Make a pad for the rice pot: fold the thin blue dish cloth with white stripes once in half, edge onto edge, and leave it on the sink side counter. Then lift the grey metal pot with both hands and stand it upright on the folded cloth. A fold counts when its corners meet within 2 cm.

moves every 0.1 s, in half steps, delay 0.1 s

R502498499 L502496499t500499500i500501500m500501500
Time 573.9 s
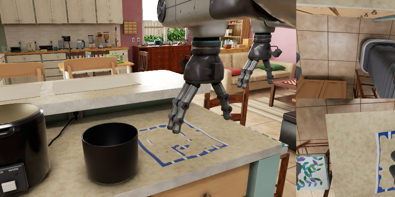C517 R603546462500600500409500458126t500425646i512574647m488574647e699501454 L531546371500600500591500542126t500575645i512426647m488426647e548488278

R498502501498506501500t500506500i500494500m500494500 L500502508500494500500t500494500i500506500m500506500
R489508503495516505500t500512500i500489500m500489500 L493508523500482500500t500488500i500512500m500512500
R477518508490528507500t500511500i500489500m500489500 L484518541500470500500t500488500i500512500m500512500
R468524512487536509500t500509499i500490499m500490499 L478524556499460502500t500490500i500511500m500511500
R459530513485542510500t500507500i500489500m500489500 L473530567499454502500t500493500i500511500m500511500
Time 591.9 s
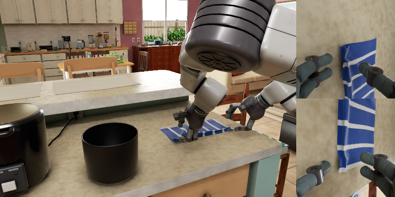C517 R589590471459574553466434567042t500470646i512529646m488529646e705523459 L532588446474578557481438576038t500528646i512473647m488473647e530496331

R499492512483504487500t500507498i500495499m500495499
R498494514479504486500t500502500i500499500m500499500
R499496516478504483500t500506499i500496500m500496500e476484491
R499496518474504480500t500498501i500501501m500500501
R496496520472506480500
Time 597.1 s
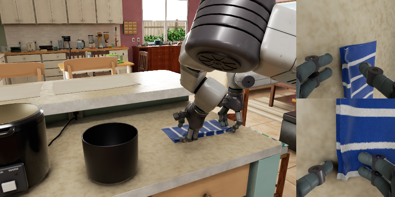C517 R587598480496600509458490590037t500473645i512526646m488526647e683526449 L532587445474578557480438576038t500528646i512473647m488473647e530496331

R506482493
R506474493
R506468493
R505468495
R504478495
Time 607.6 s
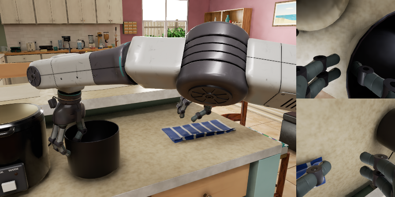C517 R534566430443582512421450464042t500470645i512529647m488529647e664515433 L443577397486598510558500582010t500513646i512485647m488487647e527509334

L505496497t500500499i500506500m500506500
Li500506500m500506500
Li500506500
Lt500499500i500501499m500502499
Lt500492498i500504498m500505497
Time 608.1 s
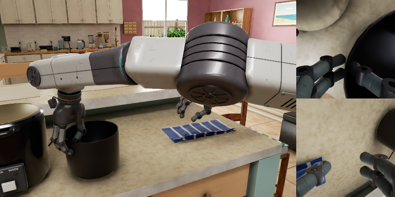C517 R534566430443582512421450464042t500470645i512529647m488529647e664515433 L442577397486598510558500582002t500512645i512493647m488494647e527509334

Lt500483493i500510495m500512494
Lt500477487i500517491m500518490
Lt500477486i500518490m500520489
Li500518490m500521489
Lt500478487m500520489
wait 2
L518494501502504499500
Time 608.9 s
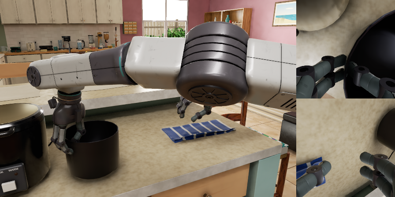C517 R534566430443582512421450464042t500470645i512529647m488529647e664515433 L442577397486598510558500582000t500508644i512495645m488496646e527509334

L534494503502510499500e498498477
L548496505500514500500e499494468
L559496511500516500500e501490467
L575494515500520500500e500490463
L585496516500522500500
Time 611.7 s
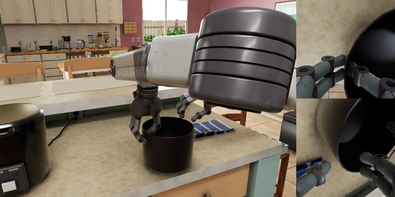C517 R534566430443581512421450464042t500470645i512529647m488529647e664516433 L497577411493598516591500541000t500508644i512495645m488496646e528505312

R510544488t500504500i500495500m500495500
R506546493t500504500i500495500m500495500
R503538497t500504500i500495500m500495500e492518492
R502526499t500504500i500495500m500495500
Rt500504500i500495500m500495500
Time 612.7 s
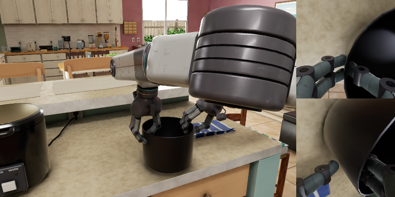C517 R534578428443581512421450464016t500482645i512515647m488515647e664521434 L497577411493598516591500541000t500508644i512495645m488496646e528505312

Rt500504500i500495500m500495500
Rt500504501i500495500m500500499
Rt500504500i500495500m500501499
Rt500505500i500495500
Rt500508496i500494497m500490497
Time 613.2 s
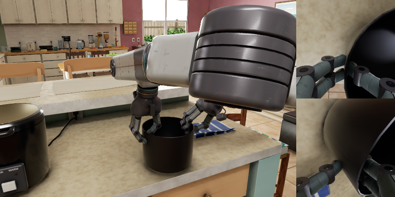C517 R534578428443581512421450464005t500488646i512507647m488513647e664521434 L497577411493598516591500541000t500508644i512495645m488496646e528505312

Rt500516491i500488493m500482493
Rt500523486i500482489m500476489
Ri500484491m500478490
hold
Rt500521488
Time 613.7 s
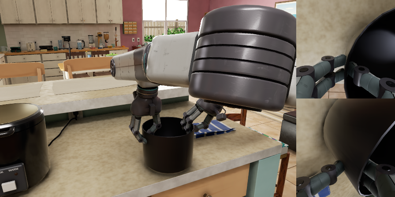C517 R534578428443581512421450464000t500491644i512504645m488510646e664521434 L497576411493598516591500541000t500508644i512495645m488496646e528505312

Rm500478490
hold
hold
R506496500
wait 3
R507480504 L506482502
R513466512 L512466510
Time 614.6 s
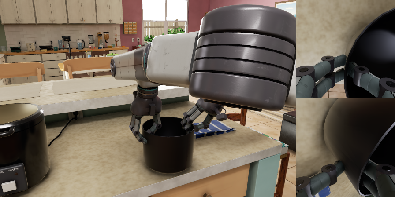C517 R535577428443581512421450464000t500491644i512504645m488510647e664520434 L497576411493598516591500541000t500508644i512495645m488496646e528504312

R523458529 L521456529
R534460547 L531458544
R542464564 L541464561
R548470572t500520489m500477489e542486537 L547470569e506472566
R551476577e544488535 L548478574
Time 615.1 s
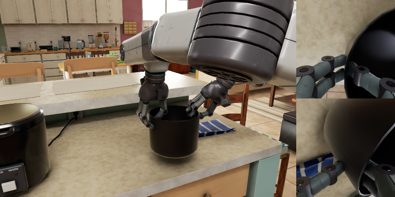C517 R541569439443581512421450464000t500491644i512504645m488510647e670517440 L504568422493598516591500541000t500508644i512495645m488496646e529498320

R552482575e545494533 L548484574
R552486575 L550486574
R552490575 L550490574
R553494577 L549492576
R553496577 L549494576
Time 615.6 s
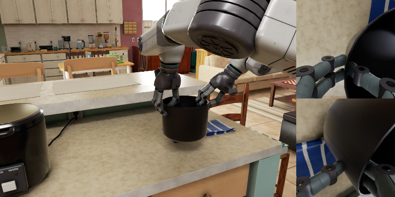C517 R555566461443581512422450464000t500491644i512504645m488510647e686516451 L517565444493598516591500541000t500508644i512495645m488496646e534490342

R553498577e540506522 L550498574
R553500577e536504519 L550500574
R551504577e535508516 L548504574
R550506574i500485492m500477488 L546506573
R548510572 L545510569e527532574
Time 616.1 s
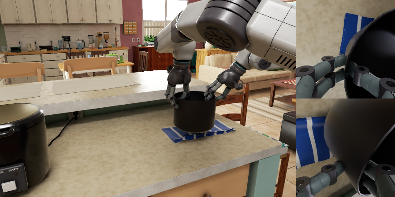C517 R567568481443581511422450464000t500491644i512504645m488510647e696517456 L529566464493599516591500541000t500508644i512495645m488496646e542491361

R546514565 L542512564e512560562
R534520547 L531518546e497578547
R524518532e505516504 L520520531e497576534
R513514514 L509514511e498548520
hold
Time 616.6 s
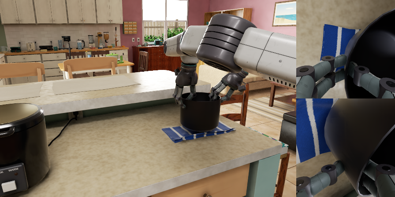C517 R574573493443581512421450464000t500491644i512504645m488510647e701520458 L536571476493599516591500541000t500508644i512495645m488496646e542505371

L501496496
hold
L501500498
R504504499 L501506498
R504512499 L501514496
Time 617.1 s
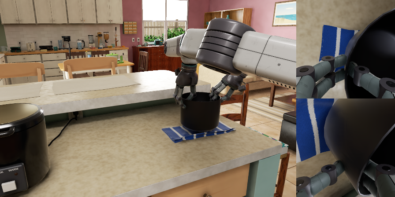C517 R574573493443581512422450464000t500491644i512504645m488510647e701521458 L536571476493598516591500541000t500508644i512495645m488496646e542505372

R504516499m500476487 L502518494
R505514497 L500518494e503504503
R505510497 L500512494e504502507
R504506499 L501508496e505504505
hold
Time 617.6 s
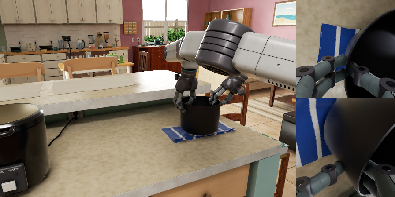C517 R574578493443581512421450464000t500491644i512504645m488510647e701523458 L536576475493598516591499541000t500508644i512495645m488496646e542506372

R504498499
hold
hold
R506498500t500515493i500489495m500481491 L499498496t500483491i500514493m500514493
R508498500t500505498i500496499m500493498 L497498495t500494497i500505498m500505498
Rt500499500i500501500m500501500 Lt500501500i500499500m500499500
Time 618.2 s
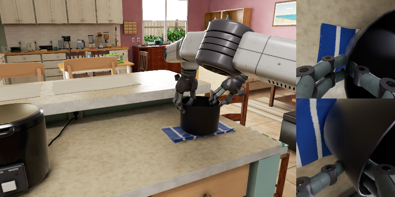C517 R574578492443581512422450463000t500491644i512505646m488511647e701523458 L536576475493598516591499541000t500509644i512495645m488496646e542506372

Rt500499500 Li500498500
Rt500498500i500501499m500501499 Lt500500499i500497500m500497500
Rt500497500i500501499m500500499 Lt500501499i500497500m500497500
Rt500493500i500506499m500504499 Lt500504499i500493500m500492500
R504494499t500487501i500516500m500510499 L501494496t500512500i500488501m500486501
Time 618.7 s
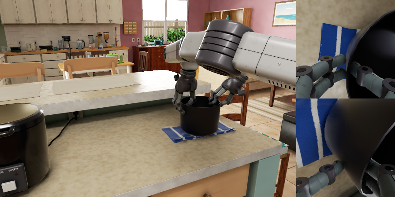C517 R575578493443581512421450464009t500487644i512509646m488516647e701523458 L536576475493598516591499541005t500513644i512491645m488492646e542506371

R505476497t500482501i500523499m500517498 L502478499t500520500i500483501m500481501
R505454495t500480501i500522500m500519499 L503456497t500521501i500480501m500480501
R513432489t500482501i500517501m500516500 L504432487t500518501i500480501m500480500
R525418484t500490500i500510501m500509500 L499416473t500509500e495474480
R548414470e545458509 L494414446t500504500i500492500e484474454
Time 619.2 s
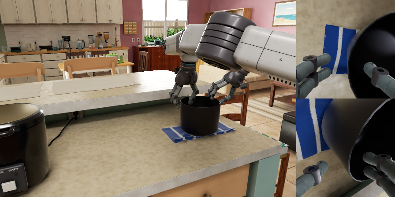C517 R576568492443581512421450464055t500463646i512535646m488536646e703520458 L535567474493598516591499541053t500537646i512468647m488468647e542502370

R568430459t500499500m500501500e568460511 L493430423e472476436
R578448451 L490448410e467484424
R579468450 L488468409m500499500
R565486460 L492484427
R547494472 L494492446
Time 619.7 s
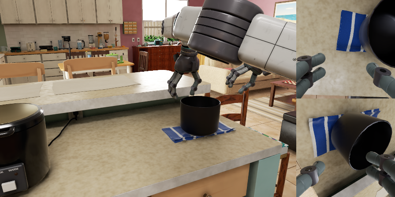C517 R595554480443581512422450464060t500461645i512538647m488538646e725511461 L532553452493598517591499541060t500539645i512463647m488462647e533496348

R525496486 L497496472
R510496494
hold
L504496499
hold
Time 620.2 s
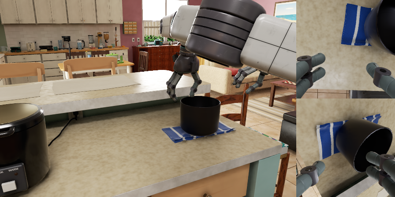C517 R598554478443581512421450464060t500461645i512538647m488538646e728511461 L531553449493598516591499541060t500539645i512462647m488462647e532497344

hold
hold
hold
hold
hold
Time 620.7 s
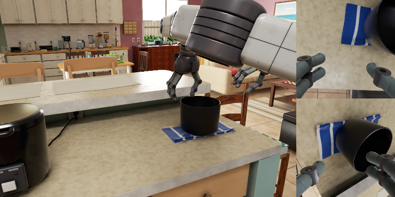C517 R598554478443581512421450464060t500461645i512538647m488538646e728511461 L531552448493598516591500541060t500539645i512462647m488462647e532497344

hold
hold
hold
hold
hold
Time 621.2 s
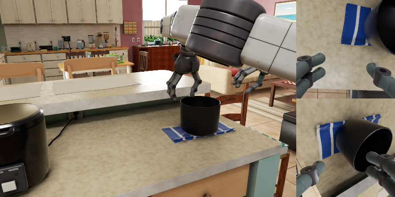C517 R598554478443581512421450464060t500461645i512538647m488538646e728511461 L531553449493598516591500541060t500539645i512462647m488462647e532497344

done
